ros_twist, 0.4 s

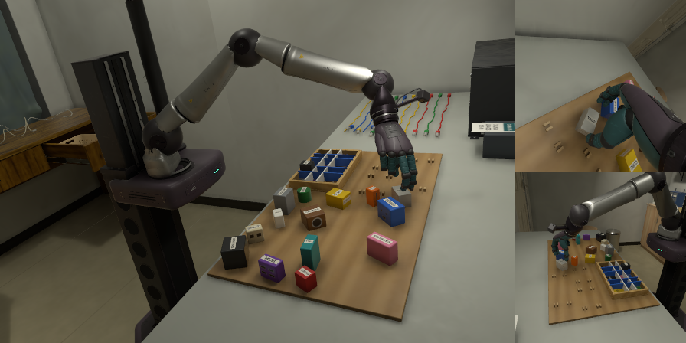R 704 94 857, 0 0 -100, 49 -87 0, 64, tips 15 7 125, 23 86 125, 6 86 125, -10 40 66, -21 39 60. Base. Camera 861 -785 1300, -49 77 -40, 87 47 -17

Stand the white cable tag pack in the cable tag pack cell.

twist: {linear: {x: 0.000, y: 0.002, z: -0.015}, angular: {x: 0.01, y: 0.00, z: 0.00}}
gripper: {position: 0.064}
thumb: {thumb_x: 0.000, thumb_y: 0.000, thumb_z: 0.000}
index: {index_x: 0.000, index_y: 0.000, index_z: 0.000}
middle: {middle_x: 0.000, middle_y: 0.000, middle_z: 0.000}
ring: {ring_x: 0.000, ring_y: 0.000, ring_z: 0.000}
little: {little_x: 0.000, little_y: 0.000, little_z: 0.000}
cmd_vel: {linear: {x: 0.000, y: 0.000}, angular: {z: 0.000}}
